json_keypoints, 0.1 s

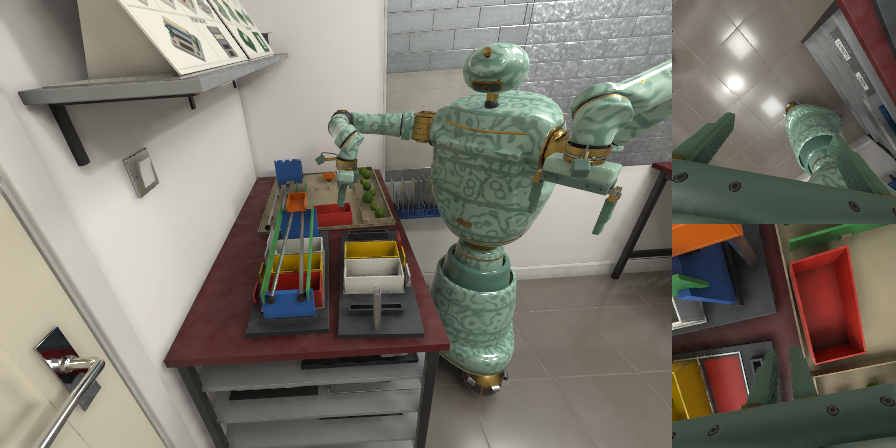R 499 -262 122, 15 -10 -98, -60 -80 -1, 15. L 384 331 249, 1 0 -100, 0 -100 0, 110. Base. Camera 1091 498 592, -52 -70 -50, -78 62 -6
{"right": {"points": [482.0, -249.9, 240.2, 510.0, -247.7, 122.2, 489.0, -276.0, 122.0]}, "left": {"points": [382.8, 331.7, 369.5, 383.8, 266.3, 249.7, 383.7, 396.3, 249.3]}, "base": [0.0, 0.0, 0.000]}

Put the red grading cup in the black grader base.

{"right": {"points": [466.3, -313.1, 239.8, 493.8, -310.4, 121.7, 473.2, -339.0, 121.5]}, "left": {"points": [382.7, 331.6, 369.4, 383.8, 266.4, 249.5, 383.7, 396.4, 249.3]}, "base": [0.0, -0.1, 0.000]}
